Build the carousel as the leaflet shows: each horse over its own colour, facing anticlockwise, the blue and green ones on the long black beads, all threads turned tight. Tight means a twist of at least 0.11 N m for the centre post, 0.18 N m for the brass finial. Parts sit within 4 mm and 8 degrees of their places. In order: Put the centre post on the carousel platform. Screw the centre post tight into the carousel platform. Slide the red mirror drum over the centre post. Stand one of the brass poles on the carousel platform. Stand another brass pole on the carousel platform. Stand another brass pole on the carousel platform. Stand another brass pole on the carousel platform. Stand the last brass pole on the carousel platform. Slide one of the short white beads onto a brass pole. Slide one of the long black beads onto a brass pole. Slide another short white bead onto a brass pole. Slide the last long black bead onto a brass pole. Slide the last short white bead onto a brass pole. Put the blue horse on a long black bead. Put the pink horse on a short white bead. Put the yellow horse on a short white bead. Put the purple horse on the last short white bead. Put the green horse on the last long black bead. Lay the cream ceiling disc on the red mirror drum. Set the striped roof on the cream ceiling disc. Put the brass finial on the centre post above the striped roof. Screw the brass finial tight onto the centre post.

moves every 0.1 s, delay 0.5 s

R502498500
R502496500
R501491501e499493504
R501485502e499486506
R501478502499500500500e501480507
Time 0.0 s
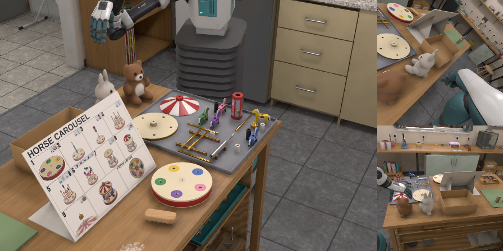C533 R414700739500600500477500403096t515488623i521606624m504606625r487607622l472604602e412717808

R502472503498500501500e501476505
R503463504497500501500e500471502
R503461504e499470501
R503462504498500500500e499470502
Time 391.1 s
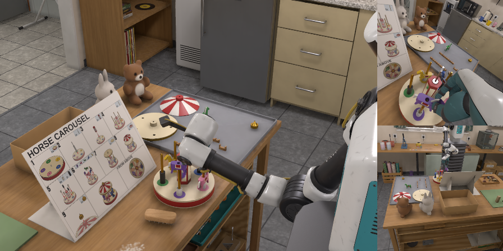C533 R497725554475596507520498598000t517536624i517556625m506545563r490543556l478541551e569705485

R500506498
hold
hold
Rt502511496i501489496
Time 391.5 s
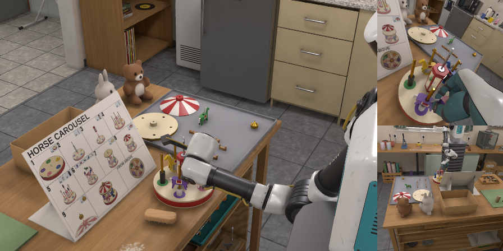C533 R497740554475597507520498598000t517536624i517556625m506545563r490543556l478541551e572706483

Rt500504499i500496499
Rt500499500i500501500
Rt500497500i500503500
Rt500496500i500504500
hold
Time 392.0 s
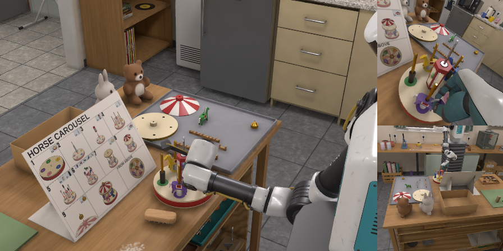C533 R497743553475596507520498598000t517536624i517556625m506545563r490543556l478541551e572707482

Ri500503500m500500502r500499502l500499501
Rt499499500i499502500m500497504r500500504l501498505
R501496499m500499507r500499504
R501485499m500500504r500497504l500499503
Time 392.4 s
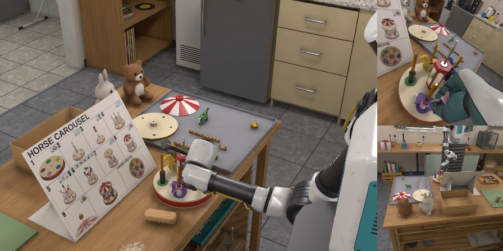C533 R497743553475596507520498598003t516534624i517558626m506545563r490543556l478541551e572707482

R500473499m500500503r500498504l500500502
R500462499m500500502r500499505
R500457499500499500500i499500500m500500502l501500502
R501455502498494499500m500500502
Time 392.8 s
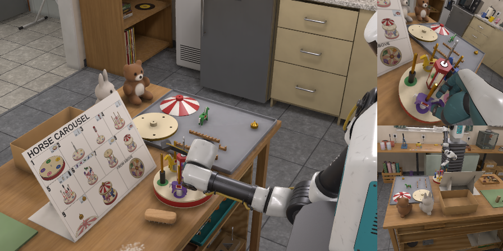C533 R497743553475596507520498598007t516531624i517562626m507544565r490542558l478540552e572707482

R501456505495488497500m500500502l500500502
R502460507494483496500m500500502l500500502
R502463507493482496500m500500502
R502467507493482496500
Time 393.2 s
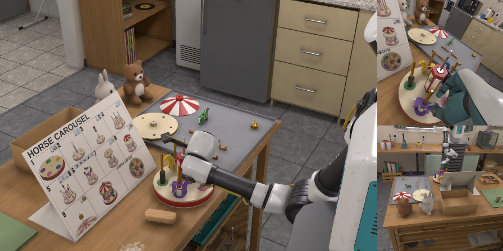C533 R497735553475596507520498598007t516531624i516563626m507543570r490540564l478539556e572706483

R502469506493483496500m499501502
R501475504495486497500
R501482502496491498500
R501490500498495499500
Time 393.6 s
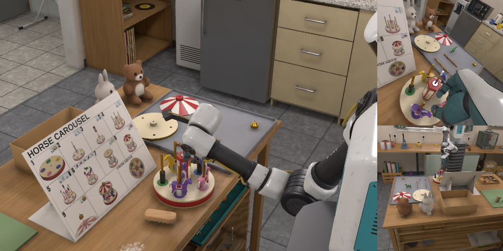C533 R498718555477597499506503600007t515531624i515563626m507543572r490540566l478539558e570703491

R501495499
hold
hold
B501498500
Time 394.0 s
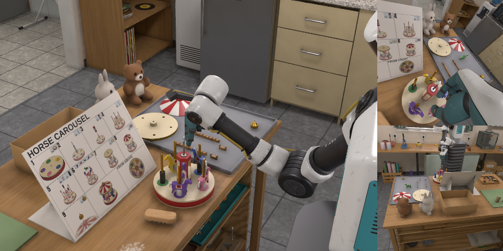C533 R499707557484598486484512598008t515531624i515563626m506543574r490540566l479539559e570697503

B503492500
B505483500
B508474500
B512465500
B514458500
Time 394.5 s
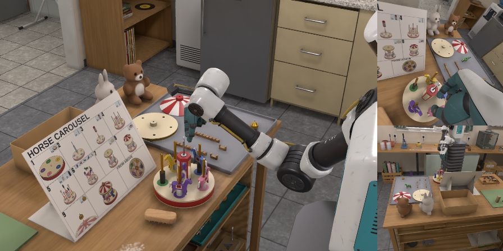C533 R499705558486598483480514597008t515531624i515563626m506544574r490540566l479539559e570696505

B516451500
B518446500
B520442499
B520439499
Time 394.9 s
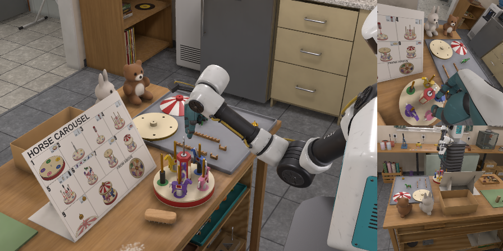C533 R499704563485598484480513597008t515531624i515563626m506544574r490540566l479539559e571696512

B521437500
B521437500
B521437500
B520440500
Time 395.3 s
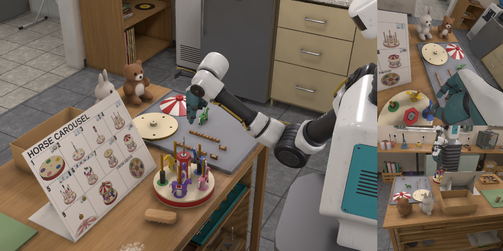C533 R501705590485598483480514597008t515531624i515563626m506544574r490540566l479539559e572696540

B519443500
B517448499
B516454499
B514460500
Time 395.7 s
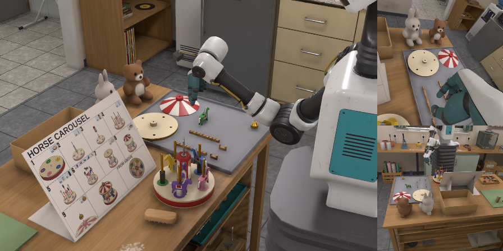C533 R502705615485598483480514597008t515531624i515563626m506544574r490540566l479539559e573696562

B511468500
B507476500
B504485500
hold
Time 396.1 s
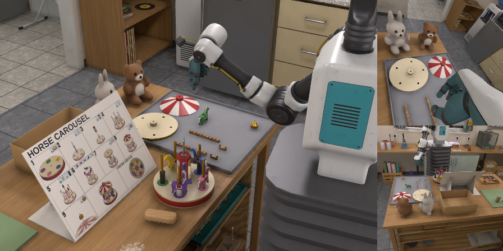C533 R503705641485597483480514597008t515531624i515563626m506544574r490540566l479539559e574696588

hold
hold
hold
hold
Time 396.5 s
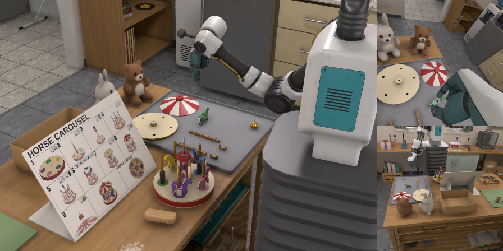C533 R504705657485597483480514597008t515531624i515563626m506544574r490540566l479539559e575696603

hold
hold
hold
hold
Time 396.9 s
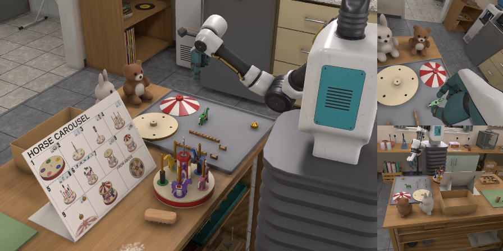C533 R504704657485598484480513597008t515531624i515563626m506544574r490540566l479539559e575696604

R503504502500496502500t500497500i500502500
R506512507500491504500
R510520512499486506500
R511524514499483507500
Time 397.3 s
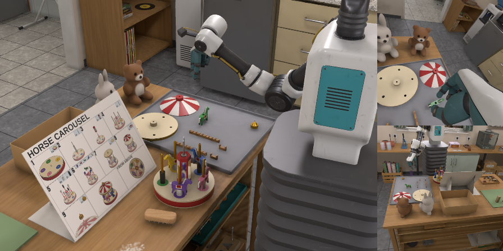C533 R504705658485598483480514597008t515531624i515563626m506544574r490540566l479539559e575696605

R512527515499482508500
R512528514499481508500
R512528514498480509500
R512528515498480509500
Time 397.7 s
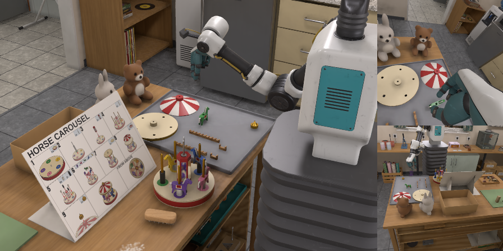C533 R505707659484597482475513596010t515529624i515564626m506544575r490540566l479539559e580696607

R511528516499481509500
R511528516499481508500
R511527516499482508500
R511526516499483508500
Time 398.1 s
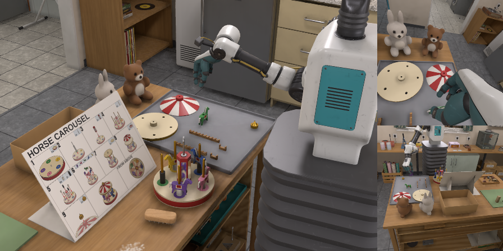C533 R509718665480595476451511587011t515528624i515564626m506544575r490540566l479539559e598693615

R508524512500486507500
R506520508500490505500
R502512502500494502500
R501504499
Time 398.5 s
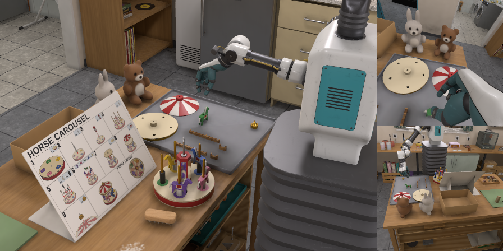C533 R513730671477592468429507570011t515528624i515564626m506544575r490540566l479539559e607688621

hold
hold
hold
R500507499
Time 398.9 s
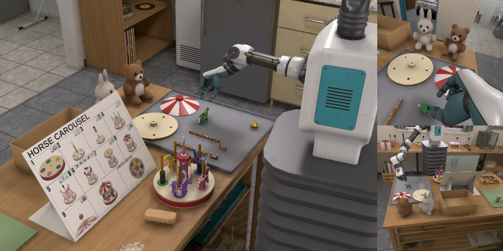C533 R516740676476589462416500555011t515528624i515564626m506544575r490540566l479539559e604685624

R500516499
R500520499
R500518499500500501500
R500513499
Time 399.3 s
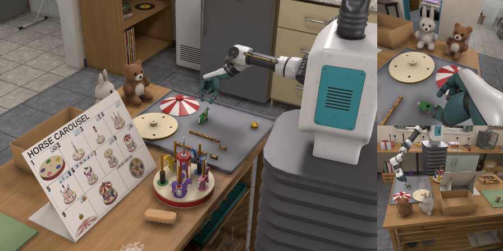C533 R517742676476589462415500553011t515528624i515564626m506544575r490540566l479539559e602685624

R500507499
R500502499
R501500498
hold
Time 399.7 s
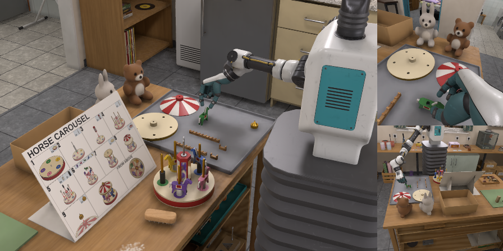C533 R517748677476589461415500553011t515528624i515564626m506544575r490540566l479539559e599686623

hold
hold
hold
Rt500505500i501494500
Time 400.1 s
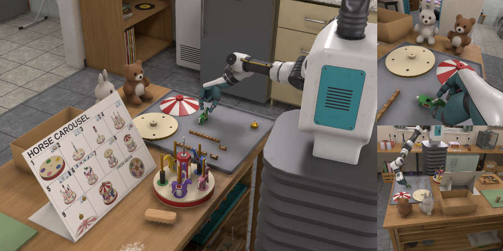C533 R517752677476589461415500553011t515528624i515564626m506544575r490540566l479539559e596687622

hold
Rt499505500i500494500
Rt499504500i500494500
Rt500504500i500494500
Rt500502500
Rt501505498i501493497m500500499
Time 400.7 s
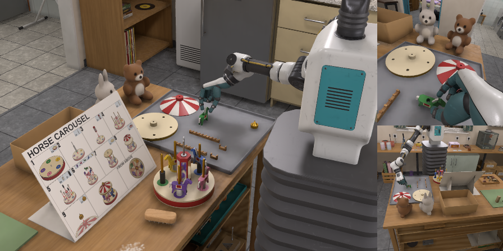C533 R517752677476589461415500553010t515529624i516563626m506544575r490540566l479539559e596687622

Rt501512496i502488495m501500497r500500497l500500498
R500497499t502517494i503484493l501500497
R500491498i503485494m500500497r500500497
R500484498i503484494m500500497r500500497l501501497
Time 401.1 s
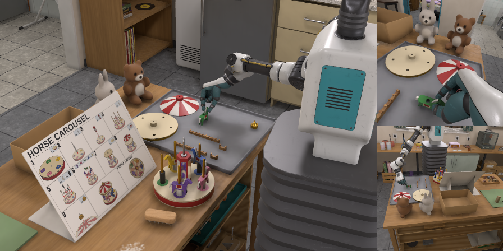C533 R517752677476589461415500553002t515534625i516557627m506544575r490540566l479539559e596687622

R500477497500501499500m500500497r500500497
R500473497500503499500m500500497r500500497l500500498
R498476495500510500500m500500497r500500497l500500498
R496483492500516500500
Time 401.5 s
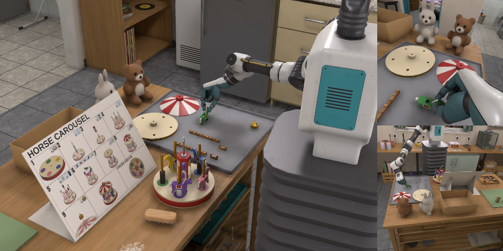C533 R517752677476589461415500553000t515534624i516555626m506544572r490540564l479539557e596687622

R494486490500520500500m500500497r500501498l500501498
R493486490500521500500
R493486490500522501500t503516495m500500497r499501498
R493486491500521501500
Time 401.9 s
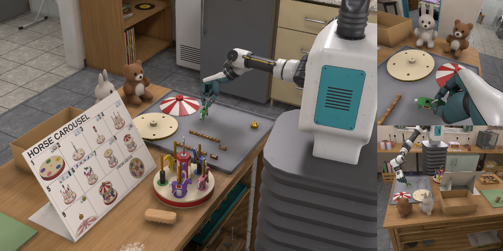C533 R516744677476589462416500554000t515535624i517555626m506544569r490540560l479540554e601686623

R493486492500521500500m500501498r500501499l500501499
R493486491500522500500
R493487491500522500500
R493487491500521500500r499502499
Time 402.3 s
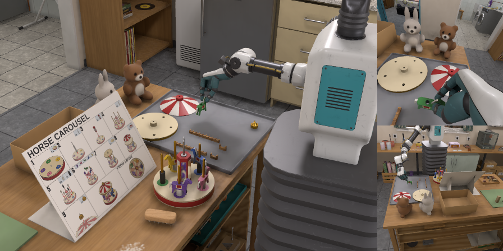C533 R514738674467589469432500573000t515535624i517555626m506544565r490541558l479541552e609689619

R492486491500521500500
R492486491500522500500
R492487491500521500500
R492487491500521500500
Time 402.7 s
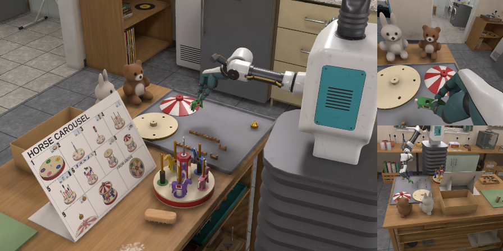C533 R511733671459589480456500590000t515535624i517555626m506545563r490542556l478542551e609695613

R492487491500521500500
R492486491500521500500
R492487491500521499500
R492486491500521499500
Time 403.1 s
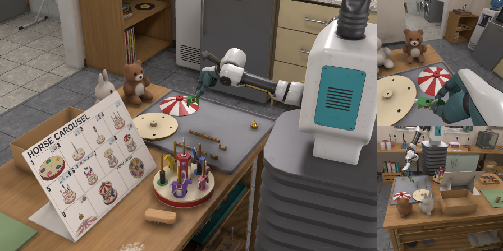C533 R508729669455589493484500599000t515535624i517555626m506545563r490543556l478542551e602701605

R492486491500521500500
R492486491500521500500
R492487491500521500500t504515495
R492486491500522500500
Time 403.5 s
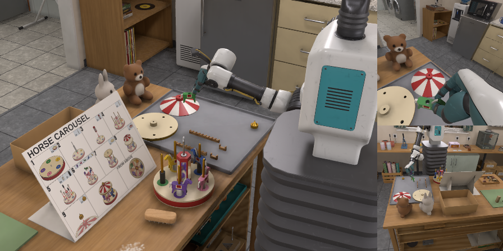C533 R505724666455589506513500599000t515535624i517555626m506545563r490543556l478542551e590704597

R492487491500521499500
R492486491500521499500
R492486491500521500500
R492486491500521500500
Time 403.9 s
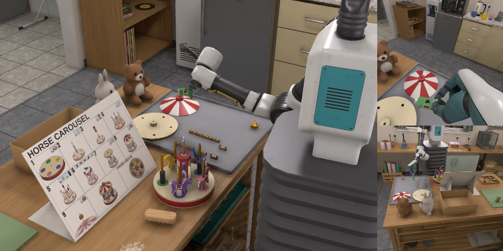C533 R502719663458589518541501591000t515535624i517555626m506545563r490543556l478542551e576704590

R492487491500521500500
R492488492500519500500
R494489494500515500500
R497491495500511500500
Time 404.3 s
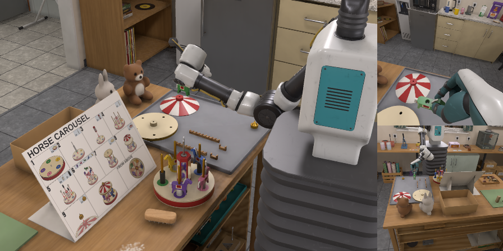C533 R499714661466589529566500575000t516535624i517555626m506545563r490543556l478542551e562699586

hold
hold
R500498499500500500500
hold
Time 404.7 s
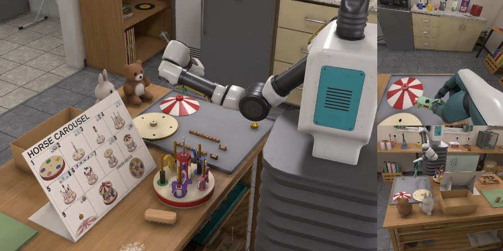C533 R496710658475589538584500554000t516535624i517555626m506545563r490543556l478542551e551691585

hold
hold
R501498498 B500502499
B500506497
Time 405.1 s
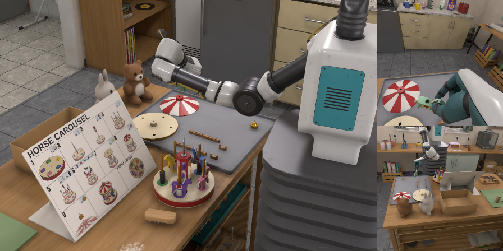C533 R495708657479589540589500545000t516535624i517555626m506545563r490543556l478542551e547688585

B500514495
B500522492
B500529489
B501535486
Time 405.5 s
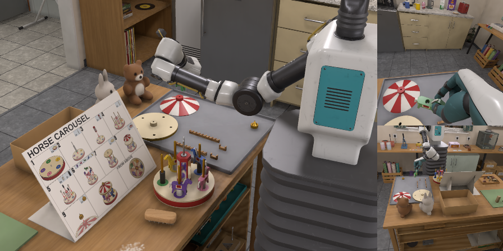C533 R495708657480589540589500545000t516535624i517555626m506545563r490543556l478542551e547687585

B501542484
B501547482
B501552480
B501557479
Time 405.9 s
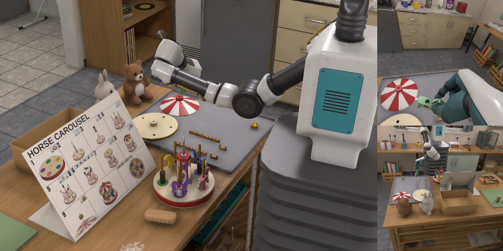C533 R495708653480589540590500544000t516535624i517555626m506545563r490543556l478542551e546688580

B501561477
B501564475
B501566474
B502568474
